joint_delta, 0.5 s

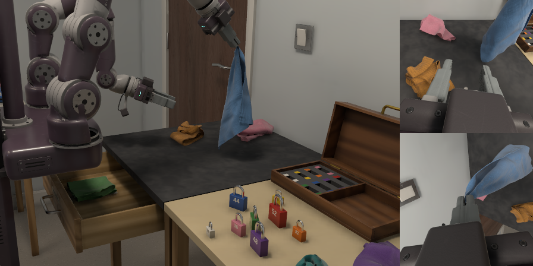R joints -14 17 -12 100 -15 35 108, 563 -102 1197, 66 0 -75, -75 -9 -66, 3. L joints -12 2 45 131 -11 -67 1, 436 73 983, 86 -35 -37, -37 -93 0, 46. Torso joints 671. Base. Camera -171 -1282 1363, 45 84 -31, 89 -46 2

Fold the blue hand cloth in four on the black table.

R500500500500500500500503
